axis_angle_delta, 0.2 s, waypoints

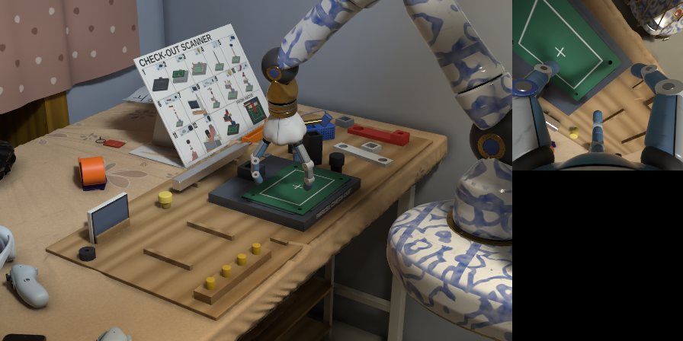R 512 -49 118, 0 -14 -99, -20 97 -14, 112, tips 0 -68 147, 53 31 147, -54 31 147. Base. Camera -241 1282 829, 48 -77 -42, -85 -53 -1

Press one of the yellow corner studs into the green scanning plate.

position: -0.7 2.7 0.1; rotation: 0.50 0.18 0.85 3.0; gripper: 9.5; thumb: 0.0 0.8 0.0; index: -0.9 -0.5 0.0; middle: 0.9 -0.5 0.0
